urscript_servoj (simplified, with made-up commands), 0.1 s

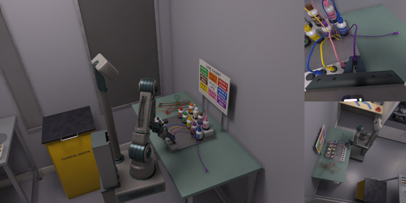R joints -54 30 13 143 82 -50 -13, 341 253 108, 70 -11 -71, -15 -99 1, 12. Torso joints 582. Base. Camera -50 -1080 1295, 16 83 -53, 97 -24 -9
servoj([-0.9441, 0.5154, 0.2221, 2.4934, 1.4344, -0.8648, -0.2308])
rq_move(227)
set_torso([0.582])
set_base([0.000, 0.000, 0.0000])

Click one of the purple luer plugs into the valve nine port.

servoj([-0.9522, 0.5461, 0.2226, 2.4803, 1.4245, -0.8742, -0.2092])
rq_move(255)
set_base([0.000, 0.000, -0.0001])
